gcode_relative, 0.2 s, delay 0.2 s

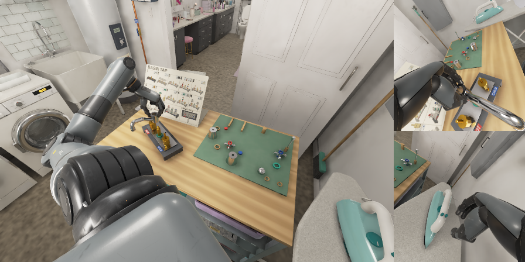R 527 -237 1109, 0 0 -100, 98 18 0, 34, tips 17 21 123, 26 72 125, 6 72 125, -15 72 121. L 276 651 1081, -6 -6 -100, -86 50 2, 25, tips 17 -26 123, 25 -67 124, 6 -68 124, -14 -43 56. Base. Head 54 45. Camera 98 66 1546, 42 57 -71, 81 -59 0

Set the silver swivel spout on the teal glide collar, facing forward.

T1 G91 G1 X0.0 Y0.0 Z0.0 A0.0 B0.0 C0.0 S34.5
T2 G91 G1 X1.1 Y0.9 Z-17.4 A0.3 B0.2 C-0.4 S10.7
